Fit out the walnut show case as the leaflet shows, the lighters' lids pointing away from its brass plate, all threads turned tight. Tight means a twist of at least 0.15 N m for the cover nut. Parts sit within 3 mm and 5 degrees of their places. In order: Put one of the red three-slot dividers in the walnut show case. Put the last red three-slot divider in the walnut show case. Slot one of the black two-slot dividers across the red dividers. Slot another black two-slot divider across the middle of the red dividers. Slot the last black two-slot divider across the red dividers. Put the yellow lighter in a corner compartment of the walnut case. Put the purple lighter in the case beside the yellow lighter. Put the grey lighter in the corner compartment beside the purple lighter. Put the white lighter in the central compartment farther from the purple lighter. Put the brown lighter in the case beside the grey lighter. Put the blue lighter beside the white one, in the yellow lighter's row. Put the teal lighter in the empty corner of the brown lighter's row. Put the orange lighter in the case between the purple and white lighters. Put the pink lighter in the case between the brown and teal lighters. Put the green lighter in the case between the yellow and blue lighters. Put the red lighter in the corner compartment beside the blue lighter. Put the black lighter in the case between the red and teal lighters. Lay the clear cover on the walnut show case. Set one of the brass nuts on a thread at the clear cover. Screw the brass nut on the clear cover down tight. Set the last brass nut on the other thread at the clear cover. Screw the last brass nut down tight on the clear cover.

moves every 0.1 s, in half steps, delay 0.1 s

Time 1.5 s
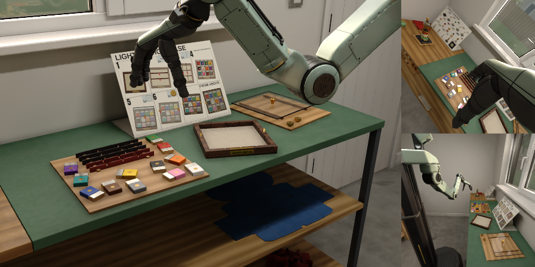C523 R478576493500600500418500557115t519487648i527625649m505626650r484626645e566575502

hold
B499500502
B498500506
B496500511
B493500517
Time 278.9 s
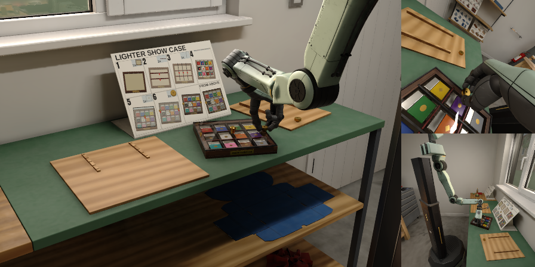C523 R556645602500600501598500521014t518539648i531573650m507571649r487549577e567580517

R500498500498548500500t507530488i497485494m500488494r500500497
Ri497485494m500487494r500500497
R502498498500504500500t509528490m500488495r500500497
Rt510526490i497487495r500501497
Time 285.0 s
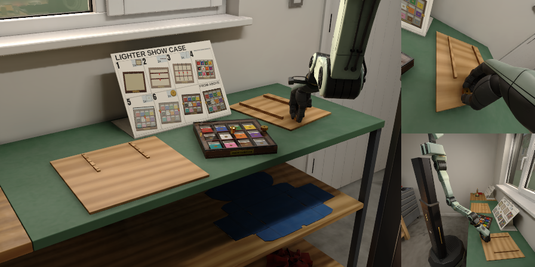C523 R592650637499600500490500600015t520541647i531575650m508575649r487549575e589580523

Rr500501497
Rr500501497
R500494500
R498468498500498500500t501519493i498489496m500490496r500501497
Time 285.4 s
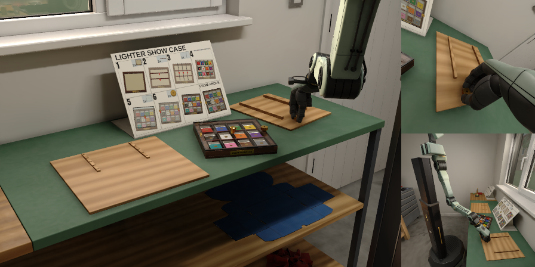C523 R592649637499600500490500600015t520541648i531575649m508575649r487550571e589580523

R489442493500490500500
R457436479500466500500t501518494i498489497m500491496r500501498
R425444462500440500500r500501498
R406462454500424498500t502519494
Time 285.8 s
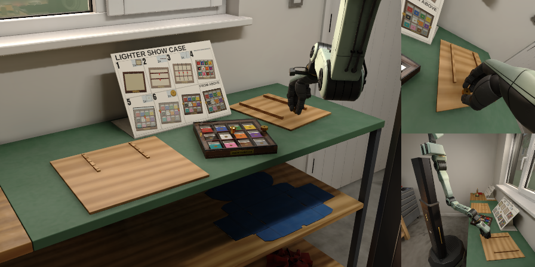C523 R586638634500600501473499596015t520540648i531574649m508575649r487551568e588581520

R398482449498416500500r500501499
R393492448498414500500t501518494i498490497
R394494450498414502500
R396496450496414502500t501516495i499491497m499492497
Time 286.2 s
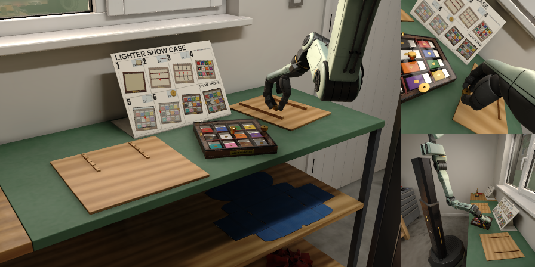C523 R564634623501600501422500562015t520540648i531574650m508574649r487552567e586580522

R395498448498414502500m499493497
R395500448498414502500t501515495
R395502448498414500500i498492497
R393502448498414500500
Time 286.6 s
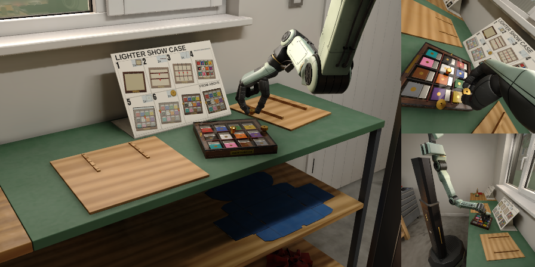C523 R539634610501600501400501494015t520540648i531574650m507574649r487552567e579576531

R393504448496416500500
R393506448496416502500t501518494i498490497m500492497
R395508448498416502500t501519494m500491497
R406510452498422500500
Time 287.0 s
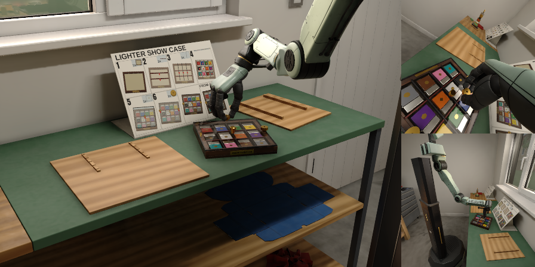C523 R518636600501600501418501442015t520540648i531574649m507574649r487552567e564568542

R417512459498432500500
R444518472498456502500t501517495m500492497
R472522485500478502500
R493516495t501515495i499491497m500493497
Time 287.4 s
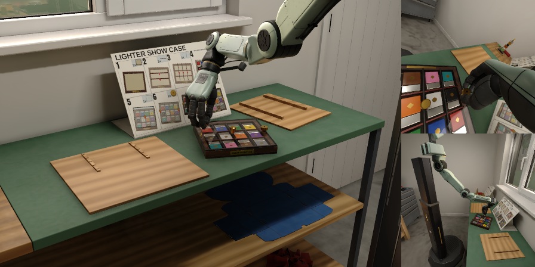C523 R503640593501600500450500414015t520540648i531574650m507574649r487552567e552558549

Rt501514495
R500500500500500500500t501513496i499492498m500494498
Ri498493498
Rt501514496i498492498
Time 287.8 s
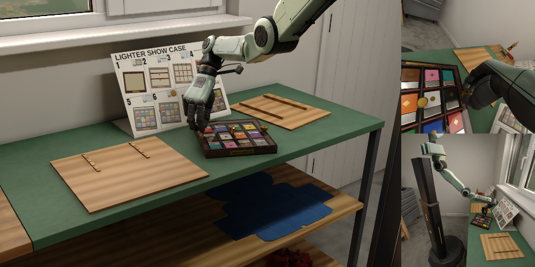C523 R503641592501600500451501413016t519540648i531574650m507575649r487552567e551557549

hold
R500502502
R500502504500500502500
R500504502t501512496i499493497
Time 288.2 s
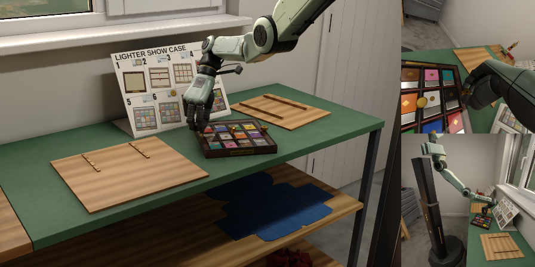C523 R503641593500600500451500413016t519540648i530574650m507575649r487552567e551557550

R500504500i499493498
R500504500
R500504500t501514496i499492498m500494497
R500506500t501515495i499491497m500493497
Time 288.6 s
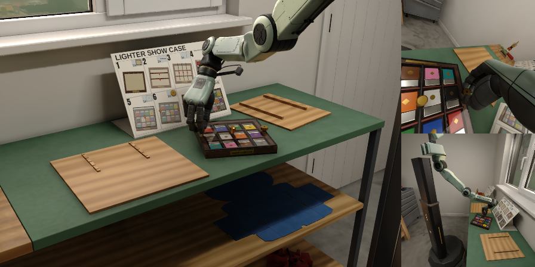C523 R503642593500600500451500413016t520540648i531575650m507574649r487552567e551556550

R500506500
R498506502
R500506500t501516495i498491497m500492497
R500502500
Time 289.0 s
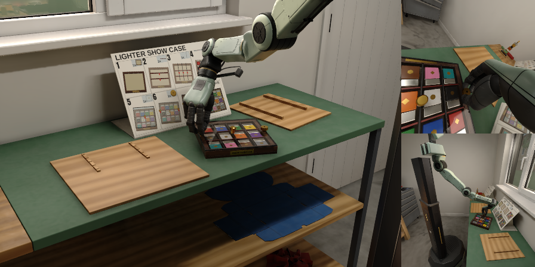C523 R503644593500600500451500413015t520540648i531574650m507574649r487552567e550555551

Rt501517495
hold
hold
R500502500500522500500
R500502500500542500500t501515495m500493497
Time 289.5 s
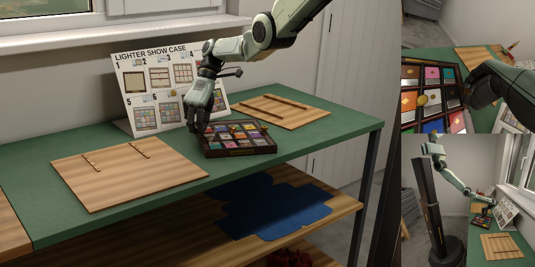C523 R503644593500600500446500416015t519540648i531574649m507574649r487552567e552558549

R502500500500550500500t501514496i498492498
R502500500500556500500t502513496m500494498
R500500500500564500500
R500500500500572502500t502512496
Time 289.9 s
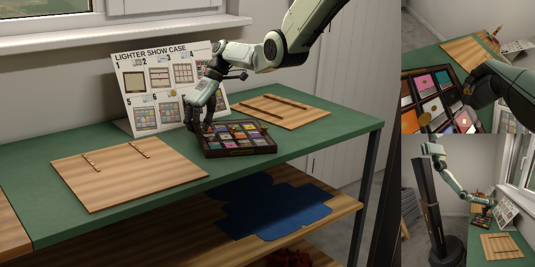C523 R503644593500600500420500440015t519540648i531574650m507574649r487552567e561570537

R502500500500580502500m500495498
R502500498502582500500t501512497i499493498
R500500498502580500500t501511497
R500500498502576502500t501512496i499492497
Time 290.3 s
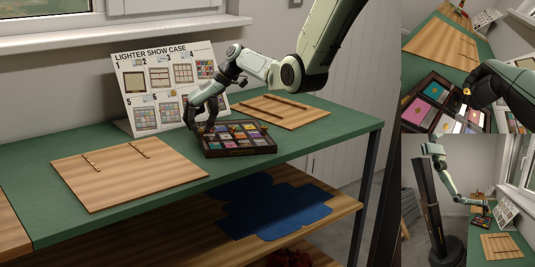C523 R503644592500600500400500496016t520540648i531574650m507574649r487552567e569580519

R500500500502570502500
R500500500502564500500t501511497i498494498
R498500500500560500500t501513497i498492498
R498500500502558500500t502517495i498491497m500493497
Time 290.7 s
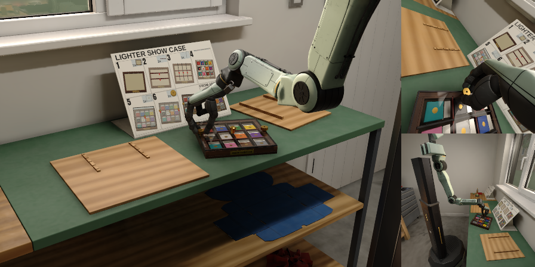C523 R503644592500600499414500551016t519539648i531574649m507574649r487552567e573584506

R500500500502554500500
R500500500502552500500t502515495i498492497m500495498
R498500500502552500500t502514496i498493498
R498500500500552500500t501513496m500496498
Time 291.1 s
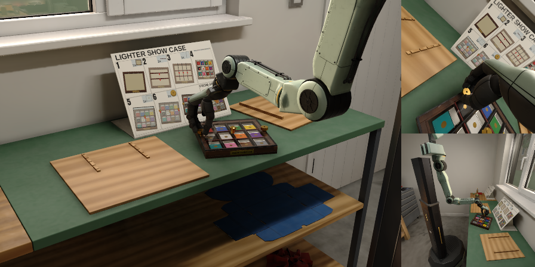C523 R503644592500600500437500578015t519539648i531574649m507573649r487552567e574586500

R498500500500552500500
R498500500500552500500
R498500500500554500500
R498500502500556500500
